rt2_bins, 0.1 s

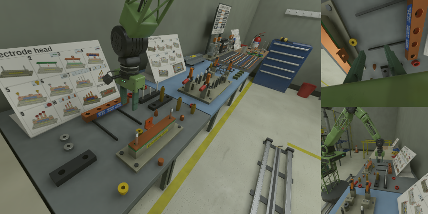R 864 0 99, -1 0 -100, 99 12 -1, 50. Base. Camera 444 304 446, 54 -64 -55, -71 -70 12

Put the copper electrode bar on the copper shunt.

0 147 131 125 128 128 128 133 128 128 128
